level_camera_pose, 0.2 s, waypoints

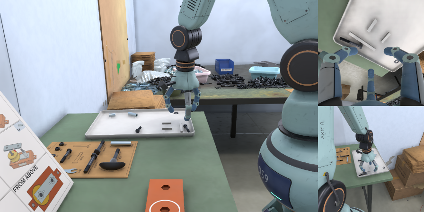R 75 296 867, -2 99 13, -13 -13 98, 71, tips 0 -44 146, 37 21 146, -37 21 145. Base. Camera 351, -1 30 95, 100 3 0
R519574467498599513487487598071t500500500i500500500m500500500 B500500500

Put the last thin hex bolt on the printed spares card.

R519575467498599513487487598075t500499501i502501501m498501501
